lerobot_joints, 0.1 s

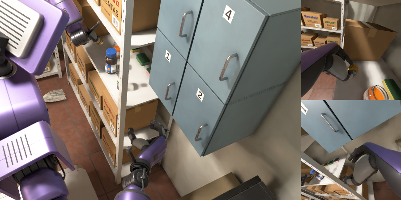R joints 18 78 -43 139 5 -14 138, 561 -201 135, 10 94 -32, 99 -11 0, 90, tips 26 24 218, 41 140 219, 11 140 219, -17 71 116, -37 69 105. L joints -45 133 18 135 -131 89 26, 640 622 87, 66 17 -73, 24 -97 -1, 13, tips 25 -57 216, 28 -114 218, 12 -79 110, -17 -76 97, -39 -74 88. Torso joints 566. Camera 72 -918 1320, 39 55 -74, 88 -47 11
{"right_j1.pos": 17.9, "right_j2.pos": 78.0, "right_j3.pos": -43.0, "right_j4.pos": 139.1, "right_j5.pos": 5.2, "right_j6.pos": -13.7, "right_j7.pos": 138.0, "right_grip.pos": 54, "right_thumb_x.pos": 26.2, "right_thumb_y.pos": 23.8, "right_thumb_z.pos": 217.7, "right_index_x.pos": 41.3, "right_index_y.pos": 140.1, "right_index_z.pos": 219.4, "right_middle_x.pos": 10.5, "right_middle_y.pos": 140.1, "right_middle_z.pos": 219.3, "right_ring_x.pos": -17.2, "right_ring_y.pos": 70.6, "right_ring_z.pos": 115.8, "right_little_x.pos": -37.1, "right_little_y.pos": 68.6, "right_little_z.pos": 104.5, "left_j1.pos": -45.1, "left_j2.pos": 132.7, "left_j3.pos": 17.8, "left_j4.pos": 135.0, "left_j5.pos": -131.0, "left_j6.pos": 89.0, "left_j7.pos": 26.2, "left_grip.pos": 8, "left_thumb_x.pos": 25.3, "left_thumb_y.pos": -56.9, "left_thumb_z.pos": 216.0, "left_index_x.pos": 28.3, "left_index_y.pos": -113.6, "left_index_z.pos": 218.3, "left_middle_x.pos": 11.6, "left_middle_y.pos": -78.7, "left_middle_z.pos": 109.6, "left_ring_x.pos": -17.4, "left_ring_y.pos": -75.9, "left_ring_z.pos": 97.2, "left_little_x.pos": -38.7, "left_little_y.pos": -73.6, "left_little_z.pos": 88.4, "t1.pos": 565.8}

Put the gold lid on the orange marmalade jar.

{"right_j1.pos": 25.3, "right_j2.pos": 76.2, "right_j3.pos": -50.5, "right_j4.pos": 139.7, "right_j5.pos": 20.3, "right_j6.pos": -11.0, "right_j7.pos": 121.6, "right_grip.pos": 53, "right_thumb_x.pos": 25.7, "right_thumb_y.pos": 24.0, "right_thumb_z.pos": 217.7, "right_index_x.pos": 41.3, "right_index_y.pos": 140.1, "right_index_z.pos": 219.4, "right_middle_x.pos": 10.5, "right_middle_y.pos": 140.1, "right_middle_z.pos": 219.3, "right_ring_x.pos": -17.3, "right_ring_y.pos": 70.6, "right_ring_z.pos": 115.8, "right_little_x.pos": -37.2, "right_little_y.pos": 68.6, "right_little_z.pos": 103.8, "left_j1.pos": -40.6, "left_j2.pos": 130.5, "left_j3.pos": 14.2, "left_j4.pos": 138.0, "left_j5.pos": -138.0, "left_j6.pos": 85.2, "left_j7.pos": 21.1, "left_grip.pos": 0, "left_thumb_x.pos": 29.2, "left_thumb_y.pos": -78.5, "left_thumb_z.pos": 209.2, "left_index_x.pos": 30.7, "left_index_y.pos": -92.6, "left_index_z.pos": 212.1, "left_middle_x.pos": 11.6, "left_middle_y.pos": -78.7, "left_middle_z.pos": 109.7, "left_ring_x.pos": -17.7, "left_ring_y.pos": -76.3, "left_ring_z.pos": 96.9, "left_little_x.pos": -37.9, "left_little_y.pos": -74.1, "left_little_z.pos": 88.2, "t1.pos": 566.1}
